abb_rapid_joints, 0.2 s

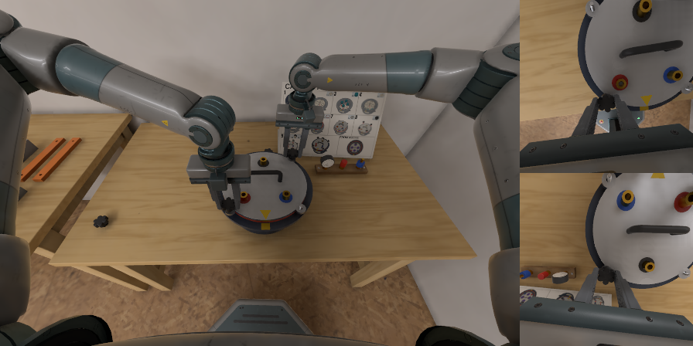R joints 100 26 -101 98 -82 82 -105, 612 -99 160, 0 0 -100, 8 100 0, 37. L joints 108 28 -106 135 -84 74 106, 407 93 159, 0 1 -100, 4 -100 -1, 37. Torso joints 645. Base. Camera 134 1 607, 65 2 -76, 2 -100 0
T_ROB_R: MoveAbsJ [100.0,26.3,-101.4,97.9,-82.3,82.1,-105.4], vmax, fine, tool0;
T_ROB_R: g_MoveTo 37.1;
T_ROB_L: MoveAbsJ [107.5,28.3,-106.2,135.0,-84.4,74.2,106.2], vmax, fine, tool0;
T_ROB_L: g_MoveTo 37.3;
Set_torso [645.3];
Set_base [0.0,0.0,0.0];

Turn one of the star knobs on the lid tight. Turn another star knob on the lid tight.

T_ROB_R: MoveAbsJ [101.3,26.1,-103.1,97.8,-81.1,80.8,-71.5], vmax, fine, tool0;
T_ROB_R: g_MoveTo 0.0;
T_ROB_L: MoveAbsJ [106.4,28.7,-105.0,135.1,-84.9,75.4,71.6], vmax, fine, tool0;
T_ROB_L: g_MoveTo 27.5;
Set_base [-0.2,0.1,0.0];
